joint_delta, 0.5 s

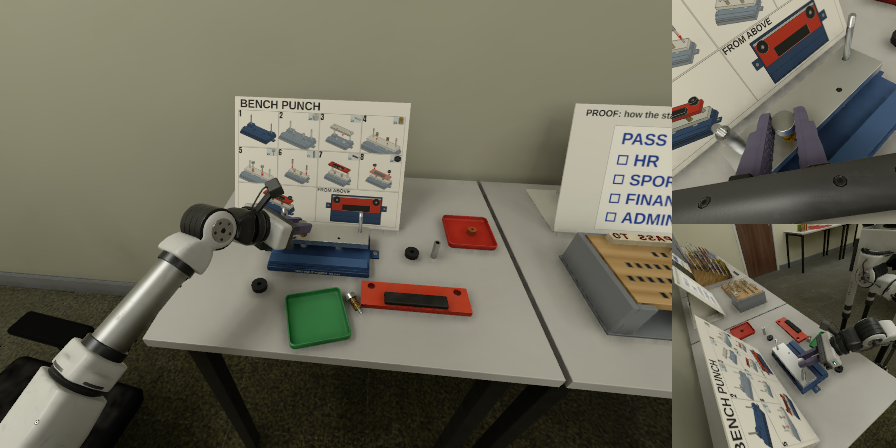R joints -89 74 79 117 87 50 15, 763 123 79, 68 -50 -53, -59 -81 0, 20. Torso joints 494. Base. Head 5 40. Camera 255 7 516, 76 6 -64, 8 -100 0

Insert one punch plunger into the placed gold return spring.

R498495505501505496498512 B500500500 E500500
